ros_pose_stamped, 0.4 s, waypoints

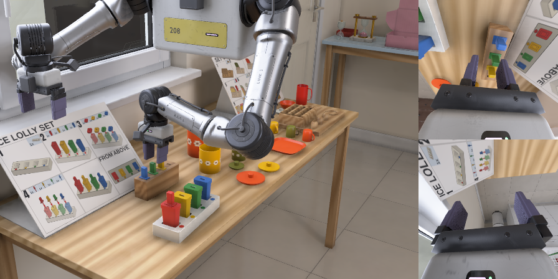R 512 -188 336, 0 0 -100, 0 100 0, 94. L 225 -55 127, 6 0 -100, -9 -100 0, 38. Base. Camera 1361 731 747, -82 -44 -38, -48 88 1
right_pose: {position: {x: 0.5117, y: -0.1882, z: 0.3356}, orientation: {x: 0.000, y: 1.000, z: -0.001, w: 0.000}}
right_gripper: {position: 0.0940}
left_pose: {position: {x: 0.2250, y: -0.0553, z: 0.1274}, orientation: {x: 0.999, y: -0.045, z: 0.028, w: 0.001}}
left_gripper: {position: 0.0376}
base: {forward: 0.0000, left: 0.0000, turn_left: 0.000}

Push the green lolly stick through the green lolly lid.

right_pose: {position: {x: 0.5118, y: -0.1879, z: 0.3356}, orientation: {x: 0.000, y: 1.000, z: 0.000, w: 0.000}}
left_pose: {position: {x: 0.2123, y: -0.0733, z: 0.1209}, orientation: {x: 0.999, y: -0.046, z: 0.001, w: 0.000}}
base: {forward: -0.0001, left: -0.0001, turn_left: 0.000}
